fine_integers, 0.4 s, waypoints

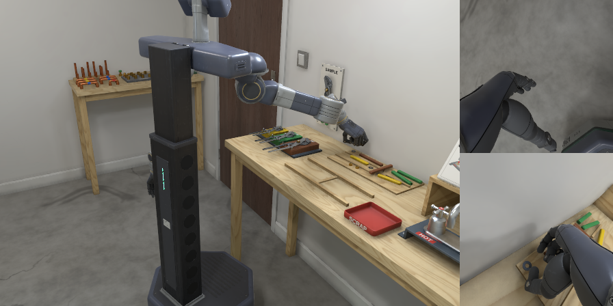R 629 -356 891, 23 6 -97, 25 -97 0, 15, tips 17 26 106, 17 69 108, 6 43 74, -10 40 66, -21 39 59. L 107 468 496, -9 -47 -88, -15 -87 48, 96, tips 15 12 123, 21 -106 124, 4 -106 125, -13 -107 122, -28 -104 102. Base. Camera -947 -1185 1612, 63 66 -41, 72 -69 0
62876,-35552,89075,-30663,-3928,-3674,1539,1687,2560,10597,1700,6857,10801,603,4342,7382,-969,3971,6573,-2135,3935,5918,10745,46800,49568,26342,-2243,-700,9600,1506,1204,12307,2109,-10568,12423,399,-10621,12529,-1253,-10689,12155,-2813,-10438,10221,0,0,0

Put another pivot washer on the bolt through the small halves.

63375,-35347,85278,-30585,-3897,-3721,1535,1698,2563,10590,1698,6840,10801,578,4376,7361,-970,3973,6587,-2111,3932,5856,10733,46799,49580,26343,-2244,-702,9600,1506,1204,12307,2109,-10567,12423,399,-10621,12530,-1253,-10689,12155,-2813,-10437,10222,4,2,4
